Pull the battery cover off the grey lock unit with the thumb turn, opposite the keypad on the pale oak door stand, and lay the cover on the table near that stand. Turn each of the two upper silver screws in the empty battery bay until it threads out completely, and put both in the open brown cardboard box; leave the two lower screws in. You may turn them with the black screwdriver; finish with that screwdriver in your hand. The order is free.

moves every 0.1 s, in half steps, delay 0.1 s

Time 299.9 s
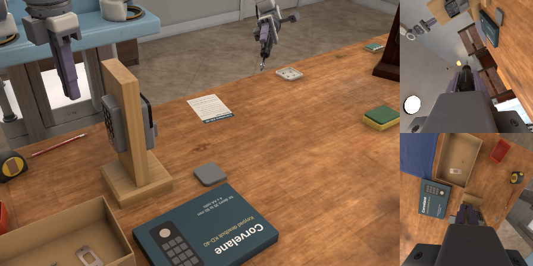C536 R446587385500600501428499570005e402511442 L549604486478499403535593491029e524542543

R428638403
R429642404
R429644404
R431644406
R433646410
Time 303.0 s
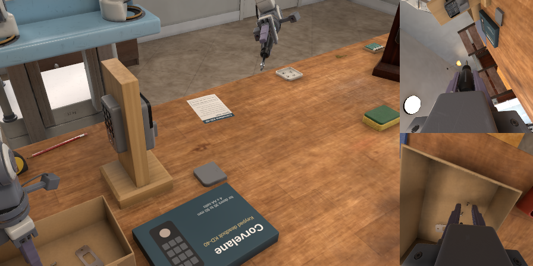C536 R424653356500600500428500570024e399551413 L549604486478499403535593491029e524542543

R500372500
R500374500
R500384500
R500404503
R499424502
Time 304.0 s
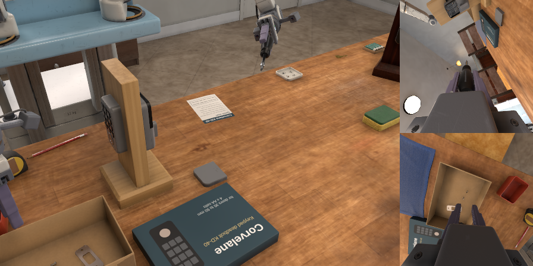C536 R424623356500600500428500570024e397534419 L549604486478499403535593491029e524542543

hold
hold
hold
hold
hold
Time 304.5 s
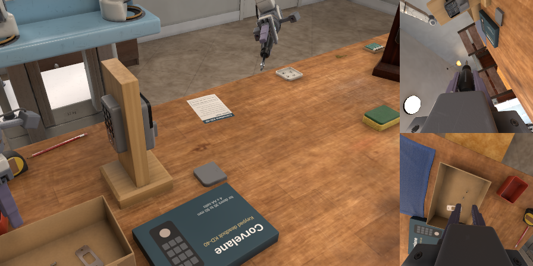C536 R424623356500600500428500570024e397534419 L549604486478499403535593491029e524542543

hold
hold
hold
hold
hold
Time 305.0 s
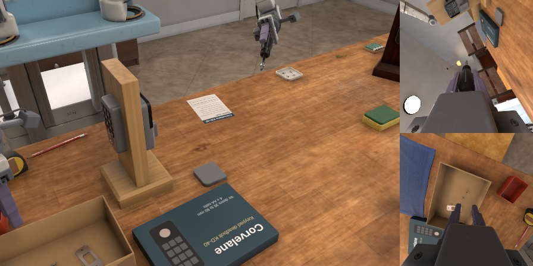C536 R424623356500600500428500570024e397534419 L549604486478499403535593491029e524542543

done
